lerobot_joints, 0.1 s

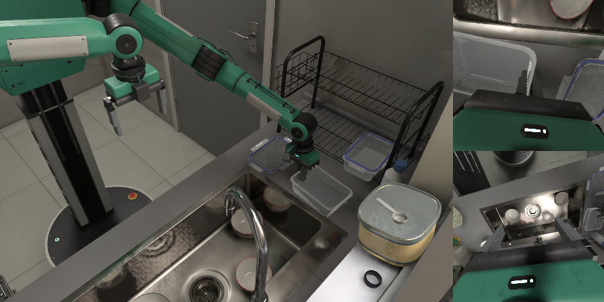R joints 111 6 -103 83 -68 82 -106, 573 80 432, 0 0 -100, 0 100 0, 110. L joints 53 31 -40 27 54 -67 76, 729 540 32, 12 -1 -99, -99 2 -12, 7. Torso joints 810. Camera 1232 -196 963, -57 46 -68, 64 76 -2
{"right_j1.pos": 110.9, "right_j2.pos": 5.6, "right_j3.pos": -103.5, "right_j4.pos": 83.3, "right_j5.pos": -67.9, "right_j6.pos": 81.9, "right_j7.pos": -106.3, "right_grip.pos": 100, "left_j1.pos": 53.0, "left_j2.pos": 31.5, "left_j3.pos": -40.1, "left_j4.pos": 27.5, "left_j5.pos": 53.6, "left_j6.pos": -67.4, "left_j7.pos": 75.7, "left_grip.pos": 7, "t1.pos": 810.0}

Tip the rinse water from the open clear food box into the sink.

{"right_j1.pos": 110.9, "right_j2.pos": 5.6, "right_j3.pos": -103.5, "right_j4.pos": 83.3, "right_j5.pos": -67.9, "right_j6.pos": 81.9, "right_j7.pos": -106.3, "right_grip.pos": 100, "left_j1.pos": 53.1, "left_j2.pos": 31.6, "left_j3.pos": -40.2, "left_j4.pos": 27.8, "left_j5.pos": 53.5, "left_j6.pos": -67.9, "left_j7.pos": 76.0, "left_grip.pos": 0, "t1.pos": 810.0}
